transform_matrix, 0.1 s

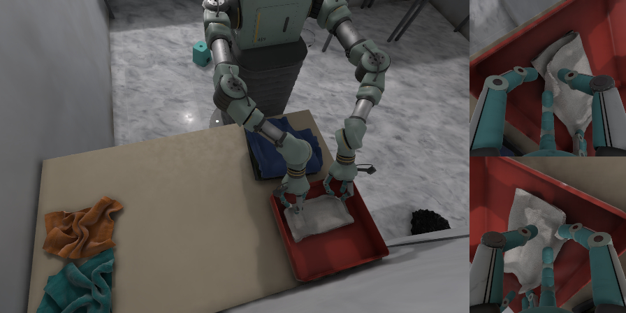R 752 -98 61, 54 0 -84, -83 17 -53, 33, tips 0 -24 147, 21 13 147, -21 12 147. L 752 89 61, 54 0 -84, 84 0 54, 33, tips 0 24 146, 22 -12 147, -21 -13 146. Base. Camera 886 -409 897, -41 16 -90, 27 96 5
right matrix: -0.145 -0.831 0.536 0.752 -0.985 0.173 0.003 -0.098 -0.095 -0.528 -0.844 0.061; gripper: 0.033; thumb: 0.000 -0.024 0.147; index: 0.021 0.013 0.147; middle: -0.021 0.012 0.147
left matrix: -0.002 0.839 0.545 0.752 1.000 0.001 0.003 0.089 0.002 0.545 -0.839 0.061; gripper: 0.033; thumb: 0.000 0.024 0.146; index: 0.022 -0.012 0.147; middle: -0.021 -0.013 0.146
base: 0.000 0.000 0.000

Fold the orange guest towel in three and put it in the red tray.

right matrix: -0.143 -0.835 0.531 0.751 -0.985 0.172 0.004 -0.097 -0.095 -0.523 -0.847 0.061
left matrix: -0.002 0.842 0.539 0.751 1.000 0.004 -0.002 0.089 -0.004 0.539 -0.842 0.061; index: 0.021 -0.012 0.147; middle: -0.022 -0.012 0.146
